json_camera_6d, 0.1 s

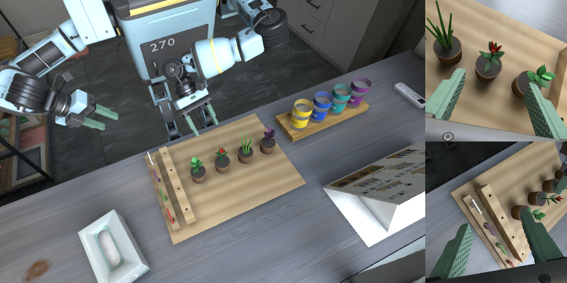R -316 -62 759, 59 26 77, 78 -43 -45, 56. L -24 -48 848, 44 86 24, -81 50 -31, 68. Base. Camera 841, -7 -58 -81
{"right": {"position": [-0.316, -0.062, 0.759], "rotation": [-0.215, -0.862, 0.459, 0.780, -0.434, -0.450], "gripper": 0.056}, "left": {"position": [-0.024, -0.048, 0.848], "rotation": [0.392, 0.054, -0.918, -0.807, 0.500, -0.315], "gripper": 0.068}, "base": [0.000, 0.000, 0.000]}

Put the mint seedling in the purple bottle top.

{"right": {"position": [-0.316, -0.062, 0.758], "rotation": [-0.215, -0.862, 0.460, 0.779, -0.435, -0.451], "gripper": 0.056}, "left": {"position": [-0.062, -0.020, 0.846], "rotation": [0.311, 0.041, -0.949, -0.855, 0.449, -0.261], "gripper": 0.068}, "base": [0.000, 0.000, 0.000]}
